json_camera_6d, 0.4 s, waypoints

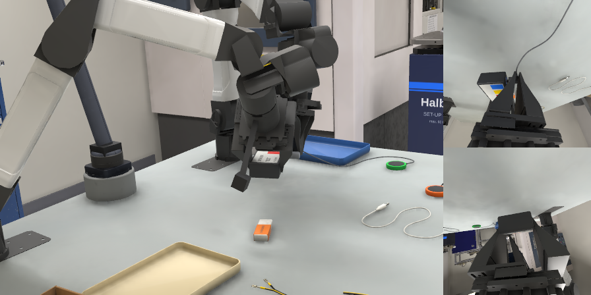R 78 32 1034, 17 48 86, -98 -3 22, 52. L 146 2 1114, -3 100 3, 88 4 -47, 6. Camera 392, -7 -96 -27
{"right": {"position": [0.078, 0.032, 1.034], "rotation": [-0.131, 0.879, -0.458, -0.976, -0.033, 0.215], "gripper": 0.052}, "left": {"position": [0.146, 0.002, 1.114], "rotation": [0.467, -0.013, 0.884, 0.884, 0.040, -0.466], "gripper": 0.006}}

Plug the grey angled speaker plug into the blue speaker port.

{"right": {"position": [0.078, 0.032, 1.036], "rotation": [-0.131, 0.879, -0.458, -0.976, -0.033, 0.215], "gripper": 0.041}, "left": {"position": [0.145, 0.001, 1.117], "rotation": [0.460, -0.018, 0.888, 0.888, 0.026, -0.459], "gripper": 0.000}}
